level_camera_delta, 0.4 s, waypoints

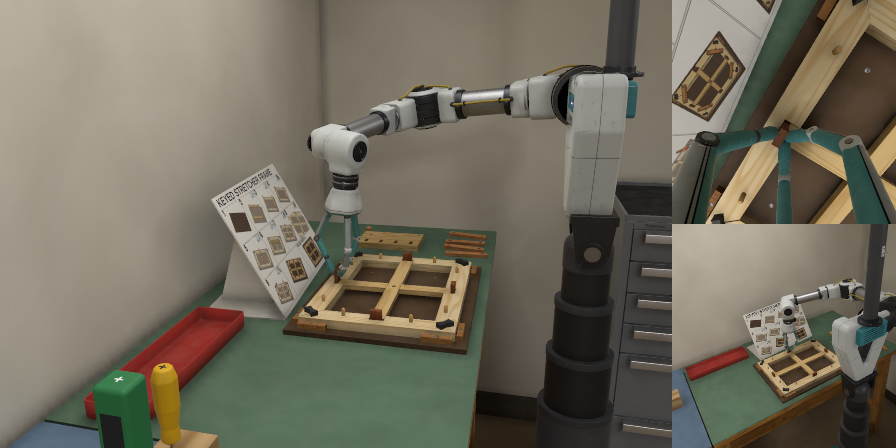R -3 497 1354, -8 100 3, 96 9 -26, 6, tips 0 -14 200, 5 4 198, -7 4 198. Base. Camera 556, -1 27 96, 100 2 0

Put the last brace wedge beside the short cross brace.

R500508500500500500494t500510497i499494499m501494498 B500500500
